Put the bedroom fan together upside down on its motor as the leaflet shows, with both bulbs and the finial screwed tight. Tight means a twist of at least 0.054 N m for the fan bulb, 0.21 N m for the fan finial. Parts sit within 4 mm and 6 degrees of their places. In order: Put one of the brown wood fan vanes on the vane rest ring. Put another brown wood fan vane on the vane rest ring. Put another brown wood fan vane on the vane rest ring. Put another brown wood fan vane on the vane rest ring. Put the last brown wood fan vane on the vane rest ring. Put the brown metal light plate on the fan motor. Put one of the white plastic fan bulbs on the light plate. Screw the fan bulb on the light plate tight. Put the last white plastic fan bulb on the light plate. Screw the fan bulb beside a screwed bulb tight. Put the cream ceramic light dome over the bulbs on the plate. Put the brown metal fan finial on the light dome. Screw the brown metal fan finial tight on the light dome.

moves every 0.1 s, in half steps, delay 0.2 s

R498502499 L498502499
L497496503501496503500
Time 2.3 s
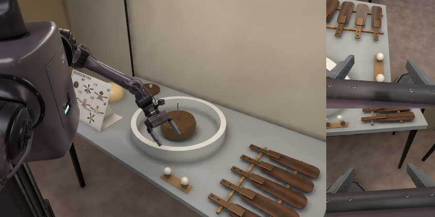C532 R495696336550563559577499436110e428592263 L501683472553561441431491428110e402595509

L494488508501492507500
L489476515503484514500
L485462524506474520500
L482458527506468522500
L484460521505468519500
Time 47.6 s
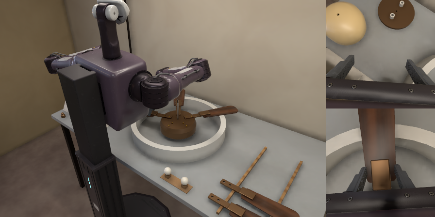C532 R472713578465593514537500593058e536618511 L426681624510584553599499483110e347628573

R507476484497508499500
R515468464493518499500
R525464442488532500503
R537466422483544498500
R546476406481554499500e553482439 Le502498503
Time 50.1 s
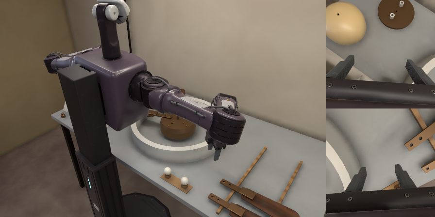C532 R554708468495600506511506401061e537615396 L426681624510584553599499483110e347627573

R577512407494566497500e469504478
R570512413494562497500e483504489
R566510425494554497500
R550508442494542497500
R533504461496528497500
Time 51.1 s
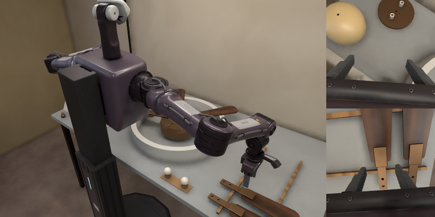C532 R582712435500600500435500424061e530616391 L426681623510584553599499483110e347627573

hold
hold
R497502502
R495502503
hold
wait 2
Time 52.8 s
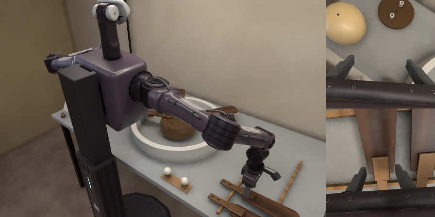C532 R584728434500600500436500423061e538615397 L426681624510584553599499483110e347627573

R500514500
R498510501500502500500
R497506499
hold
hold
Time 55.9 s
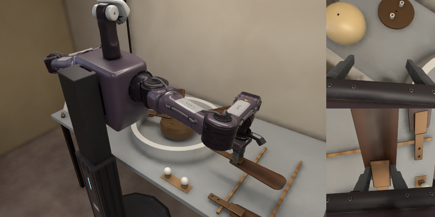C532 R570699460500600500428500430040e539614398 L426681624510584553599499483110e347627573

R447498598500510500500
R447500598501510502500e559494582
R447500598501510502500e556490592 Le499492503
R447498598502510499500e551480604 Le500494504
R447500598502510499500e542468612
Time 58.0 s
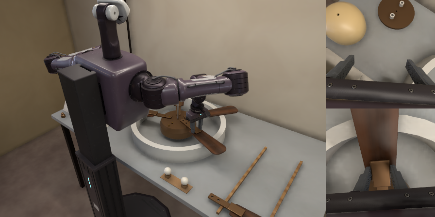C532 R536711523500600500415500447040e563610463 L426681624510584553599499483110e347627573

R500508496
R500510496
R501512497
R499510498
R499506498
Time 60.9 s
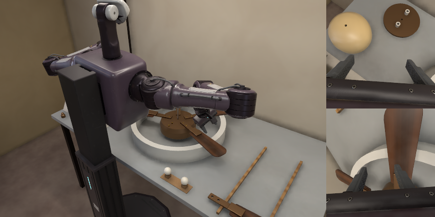C532 R552696510534589530423545454058e557609424 L420679635508584554599501484110e346629571

hold
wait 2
L501500497
hold
L499500498
hold
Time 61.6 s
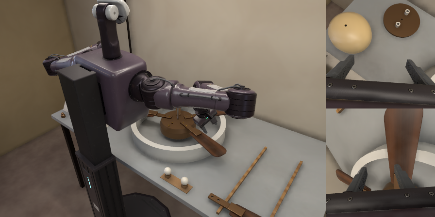C532 R552696510534589530423545454058e557609424 L420679635508584554599501484110e346629571

hold
B499503496
B495512484
B489524467
B485536451
B483544441
B481548436
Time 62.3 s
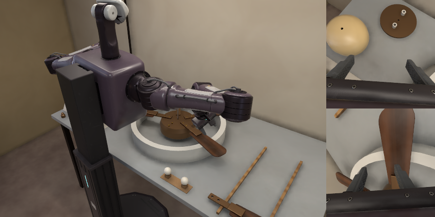C532 R548696504536589528420545460058e542609417 L425679638512583554597501477110e345630583

B481548437
B483544441
B486535451
B490525465
B495513482
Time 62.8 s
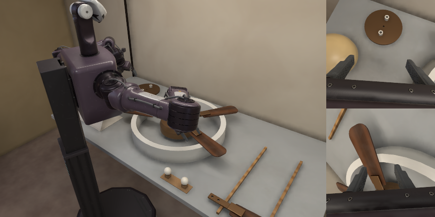C532 R525695491542589518413545479058e501609407 L436679650525584549589500455110e348629614

hold
hold
hold
hold
hold
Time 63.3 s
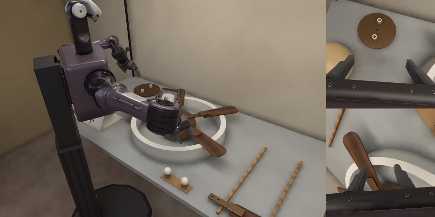C532 R521696488542589516412545484058e496609406 L441679651527584548587501450110e349629618

hold
hold
hold
R501502496
R505504485497498500500
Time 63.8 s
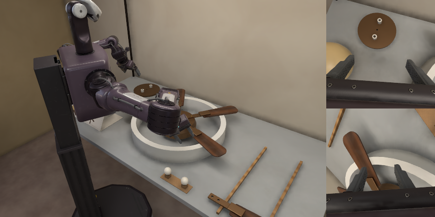C532 R521696489543589516412545484058e496609407 L440679652527584548587501450110e349629617

R513508472493494502503
R526514451489488504500
R537518429485484505500
R547522411482480508500
R553524401478476510500
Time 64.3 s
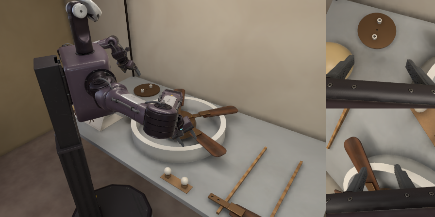C532 R526698481540591513413542475061e489611400 L440679652527584548587501450110e349629617

R557526396478474510500
R557526396478474510500
R556524398478474510500
R556524398478474513500
R556524398478474513500
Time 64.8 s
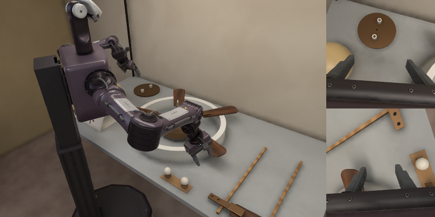C532 R541704453529596502419526448061e481613395 L440679651527584548587501450110e349629617

R555522399480476511500
R548520410482478511500
R541516425487480510500
R528512445489486507500
R517508465493492505500
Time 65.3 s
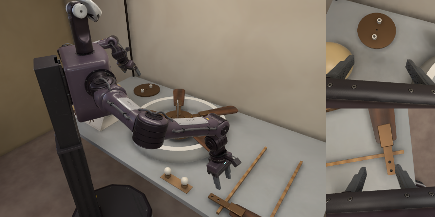C532 R557710427518598490431505427061e487613399 L440679651527584548587501450110e349629617

R509504484
hold
hold
hold
hold
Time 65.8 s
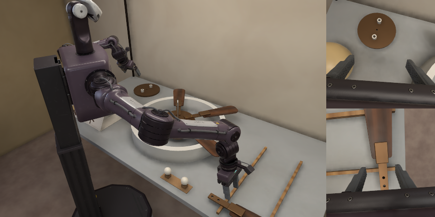C532 R561711420515598487435500424061e489613400 L440679651527584548587501450110e349629617

R497500500
R496500502
hold
hold
hold
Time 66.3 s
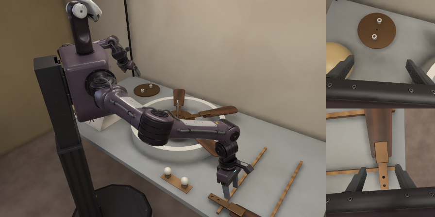C532 R560711421516598487435500424061e489613400 L440679651527584548587501450110e349629617

R503510497e509496505
R508518491498498499500e513496509
R514530483e518502513
R520540477
R521548476
R520550477
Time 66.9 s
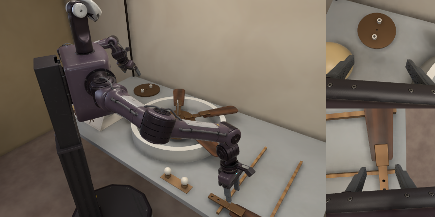C532 R563716418516598486436500423061e492613403 L440679651527584548587501450110e349629617

R514546483
R509538489
R502530494
R498522499
R500516500
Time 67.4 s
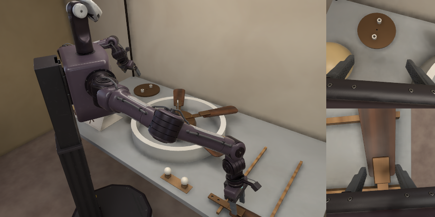C532 R567728413516598487436500423061e497618409 L440679651527584548587501450110e349629617

R498510499
R497504500
R497502500
hold
R498500499500500500460
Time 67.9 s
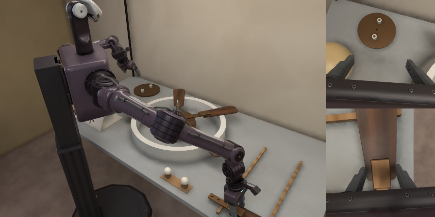C532 R567731413516598487436500423061e498619409 L440679651527584548587501450110e349629617

R500500500500500500460
R500500500500500500460
hold
R497502500500500500460
R497502500500500500460
hold
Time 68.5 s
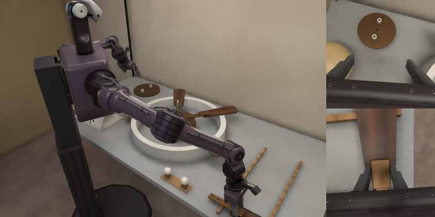C532 R567731413516598486436500423040e498619410 L440679651527584548587501450110e349629617

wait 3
R497492500
R497478500
R497452503
R493432508498504499500
R487412518500508500500
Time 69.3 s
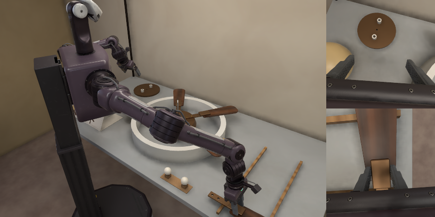C532 R567726414516598487436500423040e496617407 L440679651527584548587501450110e349629617

R478404529500512500500
R467412545500518500500
R455430562500524500500
R444452578499530502500
R434472589499536502500
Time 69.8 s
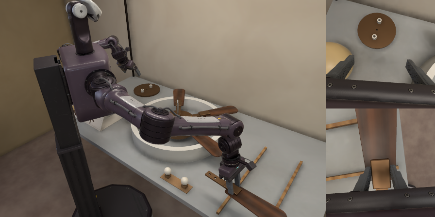C532 R560703424514598485425500433040e489611400 L440679651527584548587501450110e349629617

R431486596500538500500
R429496598500538500500e531490529
R427500601500538500500e542476544
R427500601502538501500e548464557
R427500598502538501500e547460564
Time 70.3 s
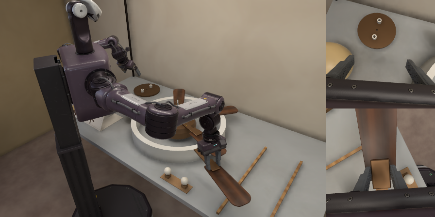C532 R541698450508598480407500464040e496608407 L440679651527584548587501450110e349629617

R427500598500540500500e548458576
R427502598499540502500e548458586
R427502598500538503500e542464592
R427500598500538500500e536466594
R425500599500540500500e530476597
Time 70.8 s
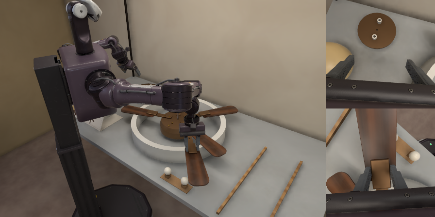C532 R522698477500598479400500500040e508598427 L440679652527584548587501450110e349629617

R425502599502540501500e522480600
R427502598502538501500e516490598
R428502599502538501500e513506593
R427506598502538501500e508516592
R429518592500536500500
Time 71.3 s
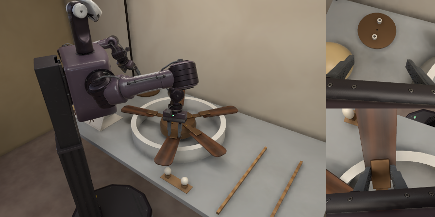C532 R502698504493598480407500538040e514595453 L440679652527584548587501450110e349629617

R436528584502534501500
R447538571502528501500
R460544553502520501500
R475540532502512501500
R488530514500506500500
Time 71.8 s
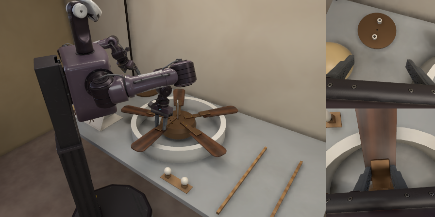C532 R486706525487598483422500562040e514605474 L440679652527584548587501450110e349629617

R495518503500502500500
hold
hold
hold
hold
hold
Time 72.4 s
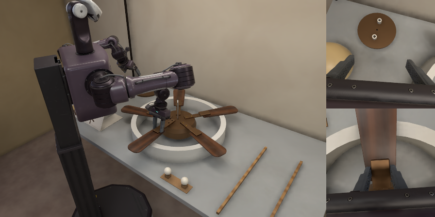C532 R484710528486598484424500565040e514608476 L440679652527584548587501450110e349629617

R500500494
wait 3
R500502497
R501506496
R500508494
R498506496
R498506499
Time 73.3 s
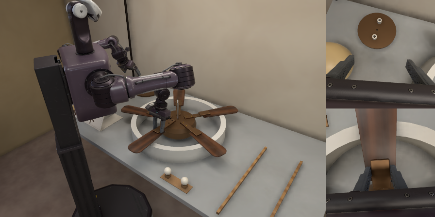C532 R485711527486598484424500565040e514609476 L440679652527584548587501450110e349629617

R498508499
R498510496e496498507
R498512496e498496506
R500508497499500502500 Le505498504
R500504497
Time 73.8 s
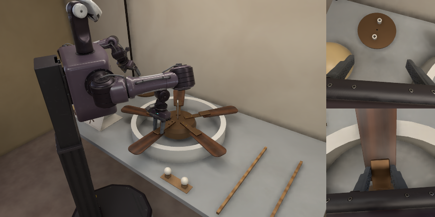C532 R485713527486598484423500564040e513609477 L440679652527584548587501450110e349630617

hold
hold
hold
R500502497500500500518
hold
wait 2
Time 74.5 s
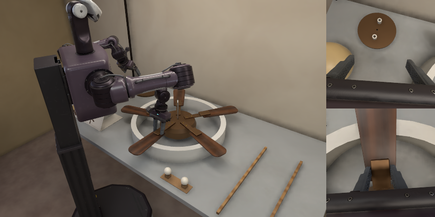C532 R485714527486598484423500564040e513609477 L440679652527584548587501450110e349629617

hold
R498502499
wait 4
L500502497
L501506498498498499500
L503510500497494497500e510502506
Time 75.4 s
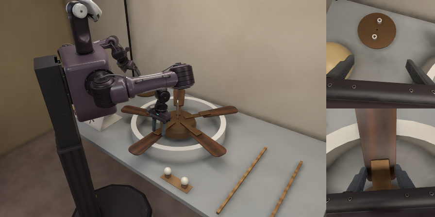C532 R485714527486598484424500564058e513609477 L440679652527584548587501450110e349629617

L504512498495492496500e509512505
L507516498495492496500e513510506
L508520499493490496500e513512509
L510522501491488495500e518512510
L511526499491486495500e519512511
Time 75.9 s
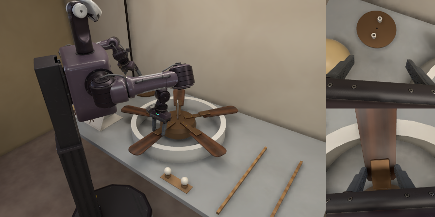C532 R485714527486598484424500564058e513609478 L442683652526585546590496456110e351632618

L514528499492486493500e519512508
L516530500492484493500e523514510
L515532497491484495500e529512512
L517534499493484496500e529514512
L518534500493482496500e534514513
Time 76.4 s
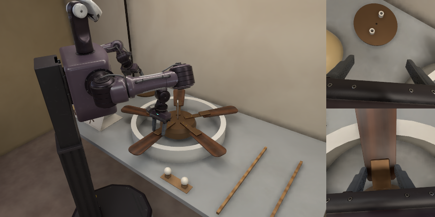C532 R485714527486598484423500564058e513609477 L446690653524587542595488470110e356637620

L521534500493482496500e537510516
L520532501494482498500e537508516
L519532503496480499500e537506516
L519530506497480497500e538504514
L516528509498482499500e535502514
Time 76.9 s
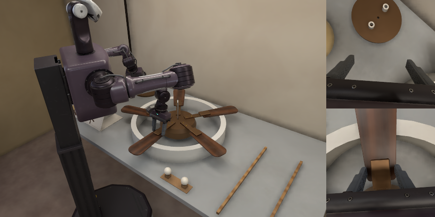C532 R485714527486598484423500564058e513609477 L452700653519590540598484488110e366640624

L514526512500482500500e538500514
L513522516504480501500e539498515
L510520519504480501500e538496514
L506516521506482502500e534494513
L502512525509482502500e534490513
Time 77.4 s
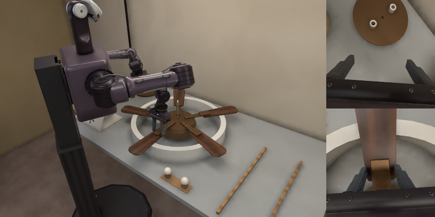C532 R485714527486598484423500564058e513609477 L456707658511589544599485507110e375640628

L501508530510482501500e532488512
L498502533510482501500e529490509
L495500533513482500500e528490508
L494498534513484500500e528486508
L491494535513486500500e525482508
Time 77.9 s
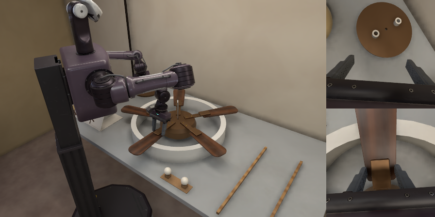C532 R485714527486598484424500564058e513609477 L457709666501585552596485523110e383636631

L490490533513486500500e520484507
L490490533513486500500e519488506
L490490531511488499500e517488504
L489490528510490501500e515490505
L490490523508492499500e514492502
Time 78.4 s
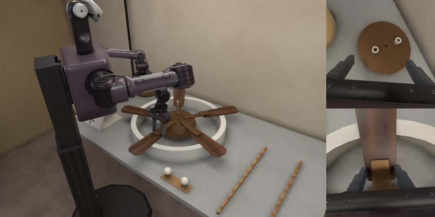C532 R485714527486598484424500564058e513609477 L454707677493579561592482534110e387632633

L491492516508492499500e510492503
L491492513506494500500e509492502
L495494509503496500500
L497498503503498500500
L498500499
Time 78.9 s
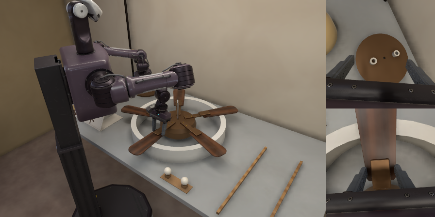C532 R485714527486598484424500564058e513609477 L452705683488574566589479540110e389629634

hold
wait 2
L498502496
L498512493496498502500
L498526490490496502500e521502500
L496540486483492504500e533498502
